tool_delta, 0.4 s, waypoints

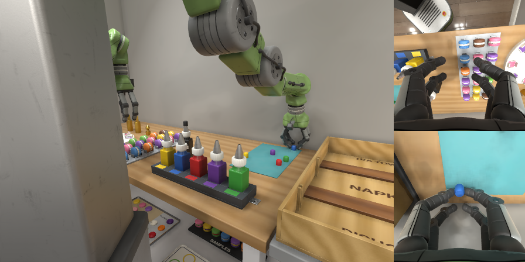R 405 284 814, 16 96 21, -80 0 60, 16, tips 18 -15 147, 18 17 147, -18 13 147, -18 -13 147. L -273 124 743, 0 100 0, -70 0 72, 52, tips 19 34 146, 18 -34 146, -18 -34 146, -18 34 146. Base. Camera 1170, -1 25 97, 100 4 0

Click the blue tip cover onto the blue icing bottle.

R500500500500500500501t500499500i500501500m500492500r500508500 L500500500500500500501t500501500i500500500m500500500r500501500 B500500500
